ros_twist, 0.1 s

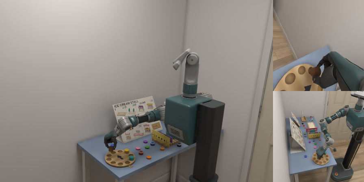R 491 193 89, 6 -14 -99, 89 46 0, 15, tips 15 26 125, 15 68 125, 6 45 63, -10 43 56, -22 41 51. Base. Camera -730 1030 910, 73 -62 -28, -64 -77 4

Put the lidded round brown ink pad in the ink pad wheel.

twist: {linear: {x: -0.014, y: 0.023, z: -0.058}, angular: {x: -0.02, y: -0.05, z: -0.01}}
gripper: {position: 0.000}
thumb: {thumb_x: 0.000, thumb_y: 0.000, thumb_z: 0.000}
index: {index_x: 0.000, index_y: 0.000, index_z: 0.000}
middle: {middle_x: 0.000, middle_y: 0.000, middle_z: 0.000}
ring: {ring_x: 0.000, ring_y: 0.000, ring_z: 0.000}
little: {little_x: 0.000, little_y: 0.000, little_z: 0.000}
cmd_vel: {linear: {x: 0.000, y: 0.000}, angular: {z: 0.00}}
